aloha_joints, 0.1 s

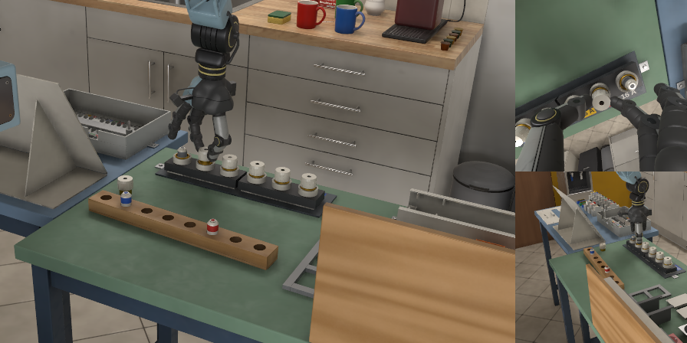R joints 6 71 15 75 -17 34 -56, 854 62 80, 4 8 -100, 37 92 9, 28, tips 0 -26 175, 30 98 175, 0 25 178, -30 103 173. Torso joints 787. Camera -410 -792 742, 79 45 -43, 51 -86 5
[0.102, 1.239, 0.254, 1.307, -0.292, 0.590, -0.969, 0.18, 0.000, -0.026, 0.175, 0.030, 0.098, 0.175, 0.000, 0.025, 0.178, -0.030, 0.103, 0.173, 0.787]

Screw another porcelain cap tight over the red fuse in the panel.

[0.025, 1.213, 0.138, 1.341, -0.150, 0.528, -0.602, 0.08, 0.000, -0.016, 0.172, 0.030, 0.096, 0.176, 0.000, 0.007, 0.172, -0.030, 0.100, 0.174, 0.787]
